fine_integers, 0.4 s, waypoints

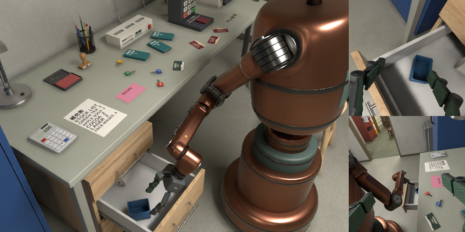R 530 -21 1182, -22 88 -42, 97 25 1, 138. L 342 611 506, 41 42 -81, 71 -70 0, 96. Camera -155 1200 1648, 41 -63 -66, -83 -55 0
53002,-2126,118223,-12838,-16733,-8388,13800,34174,61072,50620,-25671,-10786,-8226,9627

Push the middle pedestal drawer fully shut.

53021,-2125,118230,-12839,-16736,-8391,13800,28351,59596,51356,-27382,-9315,-8554,5627
